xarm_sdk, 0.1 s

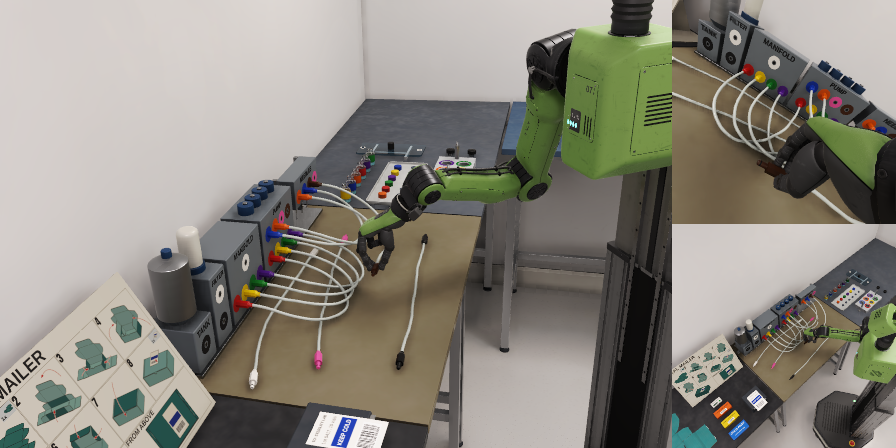R 420 -305 922, 6 4 -100, 82 -57 2, 8, tips 14 34 124, 24 57 126, 6 56 125, -10 42 56. Base. Camera 883 1060 1720, -24 -87 -43, -95 29 -6
arm.set_servo_cartesian([419.9, -305.2, 922.3, 178.6, -3.7, 55.5])
arm.set_gripper_position(69)
arm.move_thumb(13.8, 33.7, 124.4)
arm.move_index(24.0, 57.1, 125.8)
arm.move_middle(5.8, 55.8, 125.1)
arm.move_ring(-9.8, 42.1, 55.9)
base.move(0.0, 0.0, 0.0)

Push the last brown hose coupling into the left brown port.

arm.set_servo_cartesian([437.7, -338.9, 946.9, 180.7, -3.5, 42.0])
arm.set_gripper_position(0)
arm.move_thumb(17.7, 56.1, 115.9)
arm.move_index(21.6, 45.7, 121.8)
arm.move_middle(5.4, 46.4, 120.3)
arm.move_ring(-9.8, 42.2, 55.7)
